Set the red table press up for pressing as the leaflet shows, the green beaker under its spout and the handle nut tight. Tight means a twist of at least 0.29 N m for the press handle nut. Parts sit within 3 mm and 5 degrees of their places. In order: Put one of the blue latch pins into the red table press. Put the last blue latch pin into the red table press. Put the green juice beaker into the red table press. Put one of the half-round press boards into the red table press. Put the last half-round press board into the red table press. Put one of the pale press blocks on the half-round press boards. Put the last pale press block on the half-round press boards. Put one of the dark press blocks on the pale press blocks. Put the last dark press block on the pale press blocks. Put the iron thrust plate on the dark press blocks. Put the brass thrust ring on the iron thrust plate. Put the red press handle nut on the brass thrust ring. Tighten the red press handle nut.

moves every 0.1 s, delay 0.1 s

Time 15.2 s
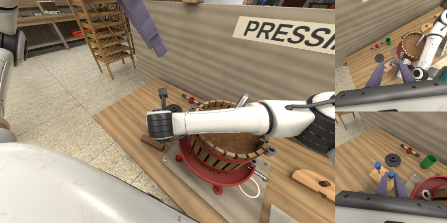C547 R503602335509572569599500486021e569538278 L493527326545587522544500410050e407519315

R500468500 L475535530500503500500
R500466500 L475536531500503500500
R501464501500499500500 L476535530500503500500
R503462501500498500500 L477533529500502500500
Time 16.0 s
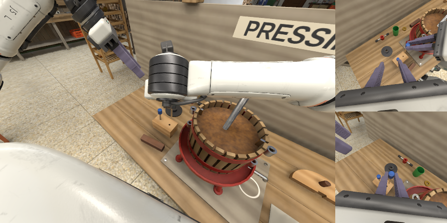C547 R505571336505572569600500492021e576521274 L474554349546587518537499407050e388534303

R523454496500488500500
R525456493500486500500
R528459490500485500500
R529461488500484500500
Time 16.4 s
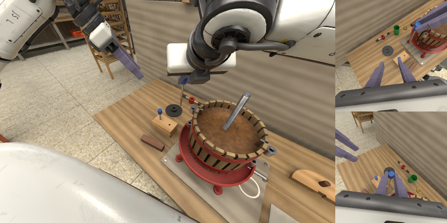C547 R515550334492572569599500511021e591515266 L473555350546587519537500407050e387535303

R532466484500483500500
R534470480500483500500
R535474476500483499500
R535478473500482499500
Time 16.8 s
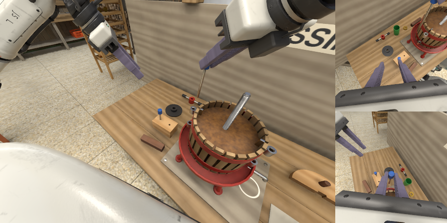C547 R529535326475572565594501535021e608516253 L473555350546587519537500407050e387535303

R536483470500483500500
R537489466499484500500
R535495462499485499500
R533501460499486499500
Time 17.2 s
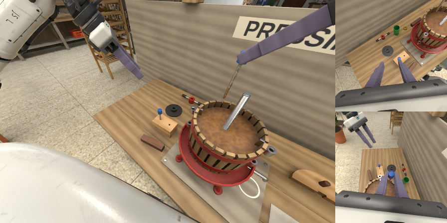C547 R545526313459571557581500558021e621522237 L473555350546587519537500407050e387535303

R531507459499488499500
R529512458499490500500
R526516457499492500500
R523519459499493500500
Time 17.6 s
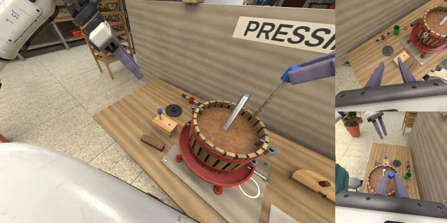C547 R559528295450571549569500572021e629530219 L473555350546587519537500407050e387535303

R516522469
R510521481498498499500
R504513491
R501505498499499500500
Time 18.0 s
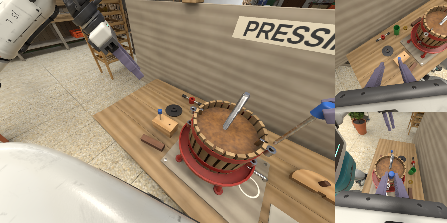C547 R566537281447572545564500577021e631536201 L473555350546587519537500407050e387535303

hold
R500501500500500500500
hold
hold
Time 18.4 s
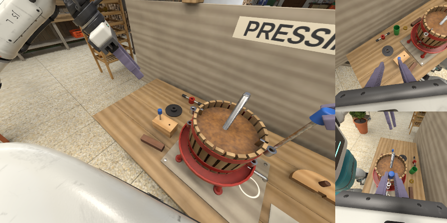C547 R567538281446572544564500577021e631536199 L473555350546587519537500407050e387535303

R500504501
R500509501
R500511500
R500512500
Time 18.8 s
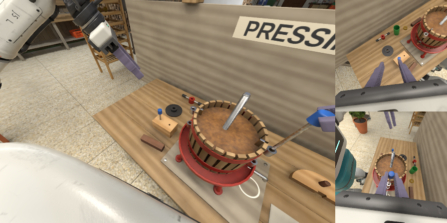C547 R567540281446572544564500577021e631537198 L473555350546587519537500407050e387535303

R500519500
R500525500
R501528500
R500528500
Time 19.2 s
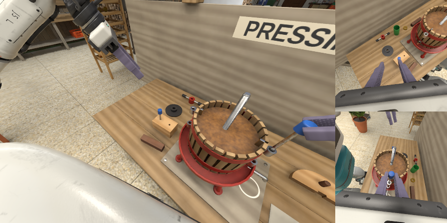C547 R567548281446572544564500577021e631538193 L473555350546587519537500407050e387535303

R500527500
R500524499
R500521499
R500518500
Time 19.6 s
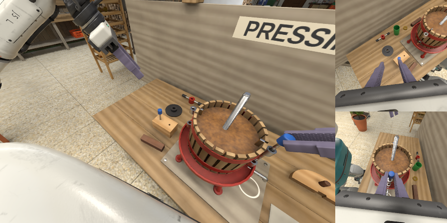C547 R567560281446572544564500577021e630539187 L473555350546587519537500407050e387535303

R500516500
R500515500
R501509500
hold
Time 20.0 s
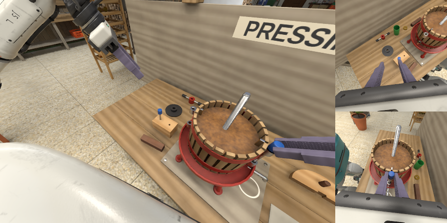C547 R567568281446572544564500577021e629539184 L473555350546587519537500407050e387535303

hold
R500501500
Re500496499 Le500500499
hold
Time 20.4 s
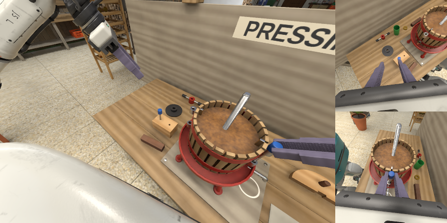C547 R567568281446572545564500577021e629539183 L473555350546587519537500407050e387535303

hold
hold
L500500500
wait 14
R500502500500501499540 L500500500500500500496
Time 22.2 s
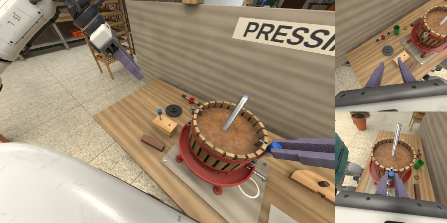C547 R567569281446572545564500577021e629539183 L473556350546587519537500407050e387535303

R500502500500501499540
R500502500499500500540
R500502500499499500540
R500502500500500500540
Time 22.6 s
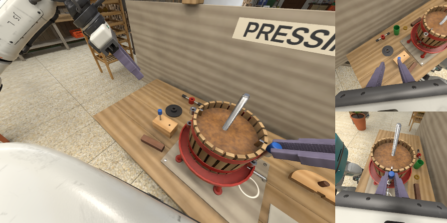C547 R567569281447572545564500577021e629539183 L473556350546587519537500407046e387535303

R500502500500500499540
R500502500499500499540
R500502500499500500540
R500500500500500500540
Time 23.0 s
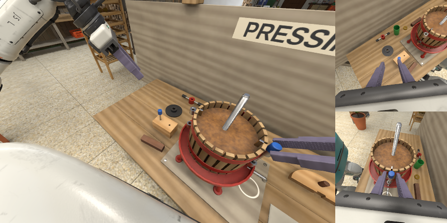C547 R567569281447572545564500577045e629539183 L473556350546587519537500407046e387535303

R500499500500500500530
hold
hold
R502497498 L502505498
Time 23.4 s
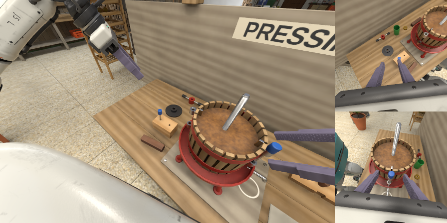C547 R567569281447572544564500577086e629539183 L473556350546587519537500407046e387535303

R508488492 L505518494500500498500
R517482492500501499500 L507532490501500497500
R525482501499503499500 L508542486501500497500
R529488515498505498500 L510548484501500496500
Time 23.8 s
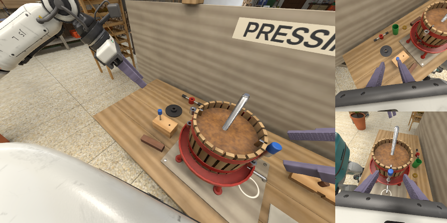C547 R572564279448572545565499576086e628537180 L475566347549585520537500407046e384537299

R530497530498506497500 L511549485501499496500
R527504540497505497500 L510546488501499496500
R521511545497503497500 L510537492501500496500
R513515547497501497500 L509525496
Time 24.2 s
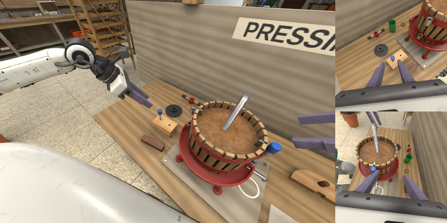C547 R584563292454576546570500571086e631541192 L480586341553582521538500408046e378540292

R507519547498500497500 L504511499501500499500
R501522546498499496500e495507546 L501503500
R496524545498498496500
R492525544498499497500
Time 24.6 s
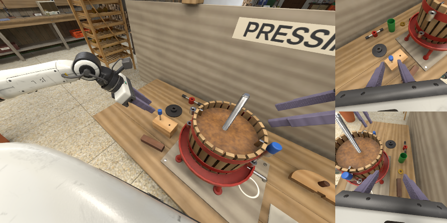C547 R587571313456580542569500572086e630546214 L482591340555581522538500408046e378541291

R490528543499500497500
R488529541499501497500
R486530540499501497500
R484530539499502497500
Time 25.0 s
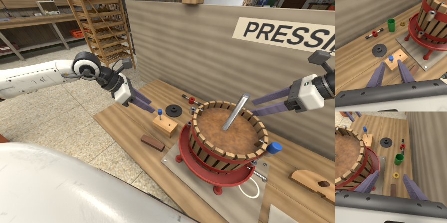C547 R582583331459583538569501572086e624549232 L482591341554581522538500408046e378541291

R483531538499504498500
R482532536498506498500
R481533535498508497500
R482531532499508497500
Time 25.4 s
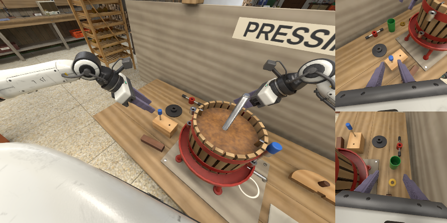C547 R574597347464585538574501568086e615553247 L482591341554581522538500408046e378541291

R485525525500507498500
R490518516500506499500
R495509508
hold
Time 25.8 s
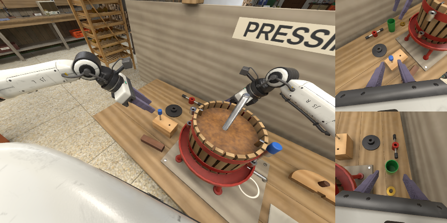C547 R569606356470587539580500561086e606555256 L482591340554581522538500408046e378541291

hold
L507510503
L513520505
L516524506
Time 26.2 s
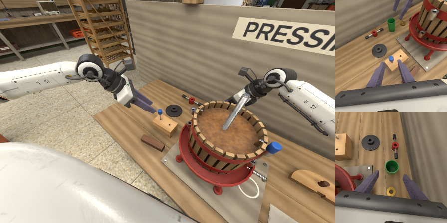C547 R569607357470587540580500560086e606555257 L484594341554581522538500407046e379542293

L515522506
L512519505
L510514504e509504509
L505508502
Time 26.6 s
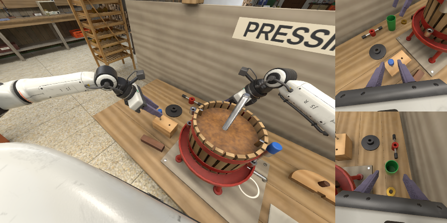C547 R569607357470587540580500560086e606555257 L490603344554581522538500407046e384547298

hold
L500500500
hold
L500500500500500500460
L500500500500500500460
L500500500500500500460
hold
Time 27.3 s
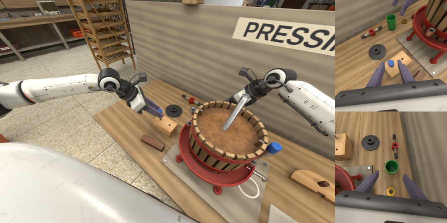C547 R569607357470587540580500560086e606556257 L491604344554581522538500408046e385547299

hold
L500500500500500500470
hold
hold
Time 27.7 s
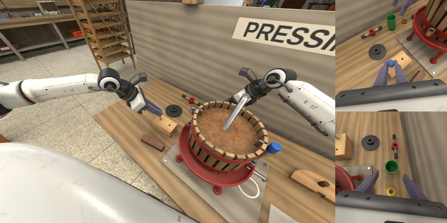C547 R569607357470587540580500560086e606556257 L491604344554581522538500408021e385547299

L500498500
L500487500
L500474500
L500467500
L500466499500501500500
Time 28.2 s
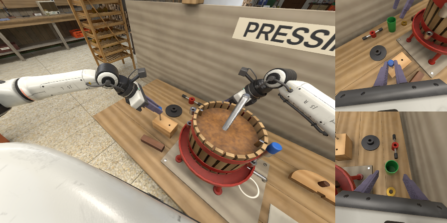C547 R569607357470587540580500560086e606556257 L490599344554581522538500408021e385546299

L503465497500503500500
L506463495500507500500
L510460492500512500500
L514458489500516500500
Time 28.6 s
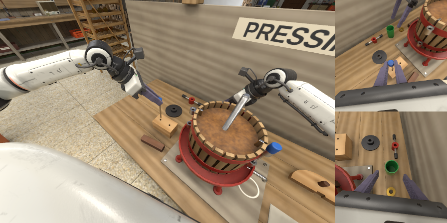C547 R569607357470587540580500560086e606556257 L492583343555581520533500406021e386543301

L517459487500518500500
L517461486500518500500
L517463486500518500500e525488520
L518465486500518500500
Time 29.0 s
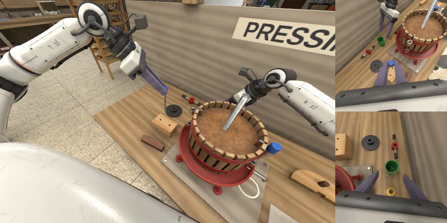C547 R569607357470587540580500560086e606556257 L498565337558581505508500400021e395540309

L518468486500518500500
L518471486500518500500
L519473486500518500500
L520476485500518500500
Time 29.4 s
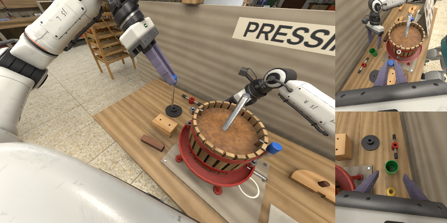C547 R569607357470587540580500560086e606555257 L506550331557581488480500402021e407535318

L520479484500517499500
L520482483500517499500
L521484483500518500500
L521487483500517500500
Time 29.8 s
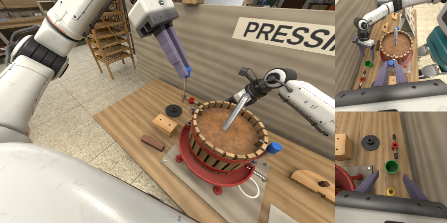C547 R569607357470587540580500560086e606555257 L515541324552581473454500411021e422530323

L517496486500513500500
L511505490500509500500
L505506495500504499500
hold
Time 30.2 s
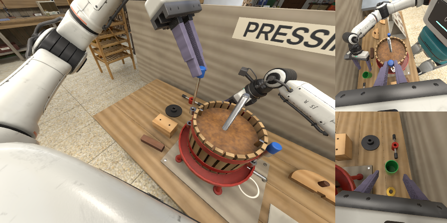C547 R569607357470587540580500560086e606555257 L522539318545581463436500423021e434528325

hold
hold
hold
Re503491500
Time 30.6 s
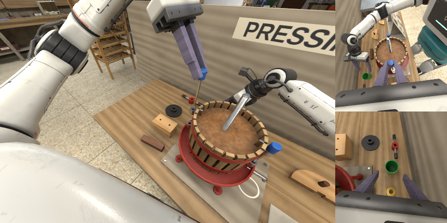C547 R569607357470587540580500560086e606555257 L523539318545581463436500423021e434529325

Re505483500
Re505481500
Re504482500
Re503483500
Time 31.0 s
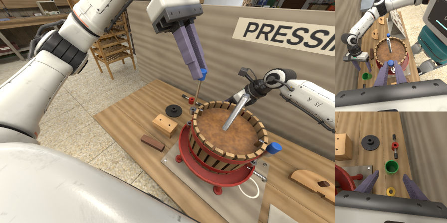C547 R569607357470587540580500560086e607550257 L523539318545581463436500423021e434529325

Re502483500
hold
hold
hold
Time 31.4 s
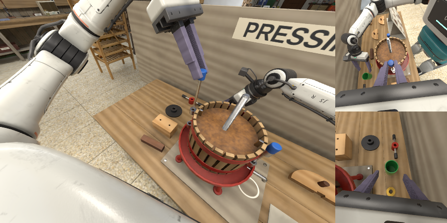C547 R569607357470587540580500560086e608544257 L523539318545581463436500423021e434529325

R495513506 L500504501
R490527513 L500509501
R488534515 L500512501
R489532515 L500512500
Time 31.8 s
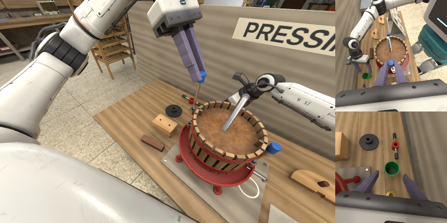C547 R566615360470587540580500561086e604547260 L523542318545581463436500423021e433530325

R491526512 L500518500
R493519509 L500525500
R497510505 L500528500
L500528500
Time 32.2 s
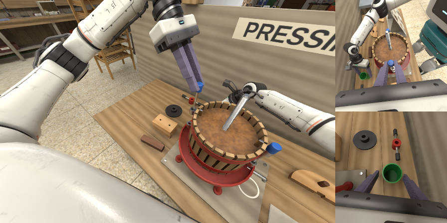C547 R562625365470587540580500561086e596553265 L523551318545581463436500423021e431535325

L500527500
L500525500
R500500500 L500521500
L500518500
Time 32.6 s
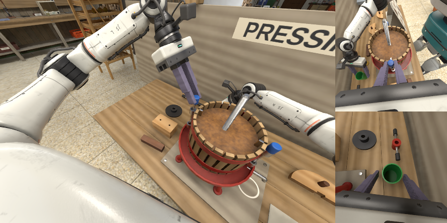C547 R562625365470587540580500560086e596554265 L523563318545581462436500423021e428541325

L500516500
L500514500
L500509500
hold
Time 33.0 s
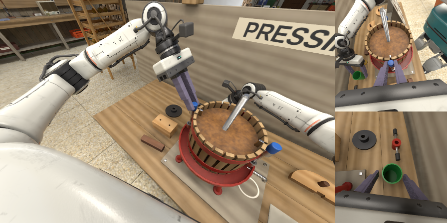C547 R562625365470587540580500560086e596554265 L523569318545581463436500423021e426545324

L500500500500500501500
hold
hold
Re500496502
